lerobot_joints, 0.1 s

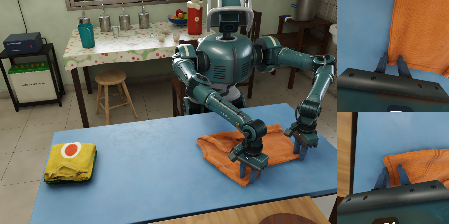R joints 95 5 -113 33 111 -82 -97, 637 -129 814, 0 -1 -100, -84 -54 1, 28. L joints 99 20 -109 69 -77 79 -44, 563 121 814, 0 1 -100, -100 0 0, 28. Torso joints 264. Base. Camera 1358 -531 1578, -84 14 -52, 19 98 -4
{"right_j1.pos": 94.7, "right_j2.pos": 4.7, "right_j3.pos": -113.2, "right_j4.pos": 32.5, "right_j5.pos": 111.2, "right_j6.pos": -82.4, "right_j7.pos": -97.1, "right_grip.pos": 26, "left_j1.pos": 98.6, "left_j2.pos": 20.2, "left_j3.pos": -108.6, "left_j4.pos": 68.8, "left_j5.pos": -76.7, "left_j6.pos": 79.0, "left_j7.pos": -44.0, "left_grip.pos": 26, "t1.pos": 263.5, "forward.pos": 0.0, "left.pos": 0.0, "turn_left.pos": 0.0}

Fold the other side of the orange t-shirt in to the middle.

{"right_j1.pos": 94.8, "right_j2.pos": 5.6, "right_j3.pos": -113.3, "right_j4.pos": 34.1, "right_j5.pos": 111.0, "right_j6.pos": -82.0, "right_j7.pos": -96.4, "right_grip.pos": 21, "left_j1.pos": 98.6, "left_j2.pos": 20.6, "left_j3.pos": -108.7, "left_j4.pos": 69.6, "left_j5.pos": -76.9, "left_j6.pos": 78.8, "left_j7.pos": -43.6, "left_grip.pos": 21, "t1.pos": 263.2, "forward.pos": 0.0, "left.pos": 0.0, "turn_left.pos": 0.0}
